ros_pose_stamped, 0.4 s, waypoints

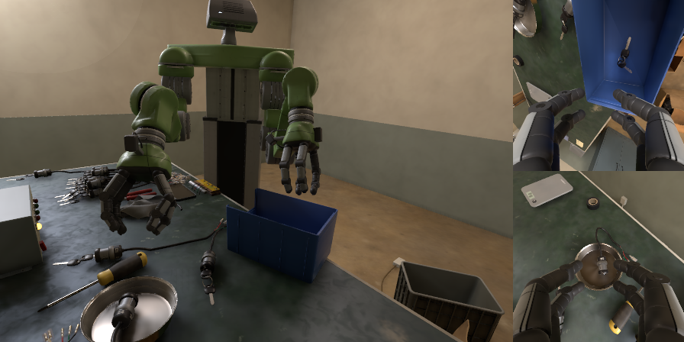R 787 -4 165, 62 11 -78, 17 -98 0, 44, tips 19 -30 147, 18 30 146, -18 30 147, -18 -30 147. L 605 290 191, 46 7 -88, -81 45 -39, 40, tips 18 28 147, 18 -28 147, -18 -28 147, -18 28 146. Camera 1193 239 416, -95 -9 -31, -10 99 5
right_pose: {position: {x: 0.7874, y: -0.0042, z: 0.1653}, orientation: {x: -0.939, y: -0.083, z: -0.333, w: 0.027}}
right_gripper: {position: 0.0437}
right_thumb: {thumb_x: 0.0185, thumb_y: -0.0301, thumb_z: 0.1466}
right_index: {index_x: 0.0184, index_y: 0.0296, index_z: 0.1464}
right_middle: {middle_x: -0.0184, middle_y: 0.0304, middle_z: 0.1468}
right_ring: {ring_x: -0.0184, ring_y: -0.0300, ring_z: 0.1468}
left_pose: {position: {x: 0.6051, y: 0.2900, z: 0.1911}, orientation: {x: -0.516, y: 0.822, z: -0.096, w: 0.221}}
left_gripper: {position: 0.0401}
left_thumb: {thumb_x: 0.0184, thumb_y: 0.0282, thumb_z: 0.1465}
left_index: {index_x: 0.0184, index_y: -0.0279, index_z: 0.1465}
left_middle: {middle_x: -0.0184, middle_y: -0.0280, middle_z: 0.1466}
left_ring: {ring_x: -0.0184, ring_y: 0.0280, ring_z: 0.1465}

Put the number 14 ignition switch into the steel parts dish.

finished: true
